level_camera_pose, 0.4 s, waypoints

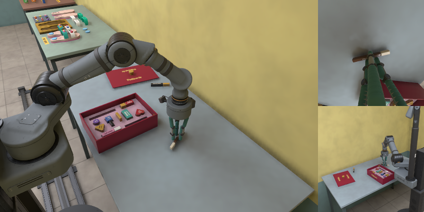R 80 724 686, 0 100 0, 2 0 -100, 21. Base. Camera 755, 0 63 78, 100 0 0
R520681421500600500502500400021 B500500500

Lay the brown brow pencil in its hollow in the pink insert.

R510666425500600499498499400016
